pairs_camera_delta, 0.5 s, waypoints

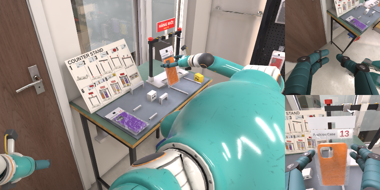R 152 -181 1189, -62 -8 78, 73 -41 54, 91, tips 0 -54 146, 12 54 147, -12 53 147. L -290 187 579, -3 24 97, 100 -6 5, 18, tips 0 18 145, 12 -17 147, -12 -16 147. Base. Camera 713, -3 -83 -55

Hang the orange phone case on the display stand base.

R: position x=+38 y=-40 z=+36 rotation rx=+13.4 ry=-7.0 rz=+11.5 grip=-15 thumb thumb_x=+0 thumb_y=+15 thumb_z=+0 index index_x=+0 index_y=-12 index_z=+0 middle middle_x=+0 middle_y=-11 middle_z=+0 | L: position x=+0 y=+0 z=+0 rotation rx=-0.1 ry=+0.0 rz=+0.0 grip=-1 thumb thumb_x=+0 thumb_y=+0 thumb_z=+0 index index_x=+0 index_y=+1 index_z=+0 middle middle_x=+0 middle_y=+0 middle_z=+0 | base forward=+0 left=+0 turn_left=+0.0
